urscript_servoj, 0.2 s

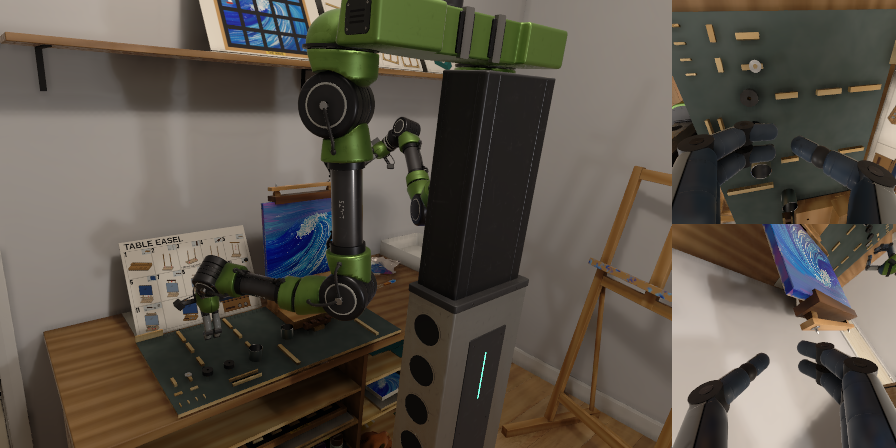R joints 25 27 108 25 -91 -123, 653 -314 486, 42 70 -58, -68 67 31, 30, tips 0 -25 146, 12 23 146, -12 23 146. L joints 31 -13 103 38 -57 129, 432 345 113, 14 -7 -99, 98 -15 14, 13, tips 0 15 129, 12 -14 131, -12 -15 130. Torso joints 754. Base. Camera -619 762 773, 75 -59 -29, -61 -79 6
servoj([0.4388, 0.4800, 1.8867, 0.4284, -1.5798, -2.1431]) # right
rq_move(194) # right
set_thumb([0.000, -0.025, 0.146]) # right
set_index([0.012, 0.023, 0.146]) # right
set_middle([-0.012, 0.023, 0.146]) # right
servoj([0.5446, -0.2304, 1.7992, 0.6586, -0.9901, 2.2552]) # left
rq_move(229) # left
set_thumb([0.000, 0.015, 0.129]) # left
set_index([0.012, -0.014, 0.131]) # left
set_middle([-0.012, -0.015, 0.130]) # left
set_torso([0.754])
set_base([0.000, 0.000, 0.0000])

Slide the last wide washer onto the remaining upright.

set_thumb([0.000, -0.024, 0.146]) # right
servoj([0.6905, -0.2090, 1.6518, 0.6968, -0.8782, 2.1291]) # left
rq_move(228) # left
set_thumb([0.000, 0.016, 0.129]) # left
set_index([0.012, -0.014, 0.130]) # left
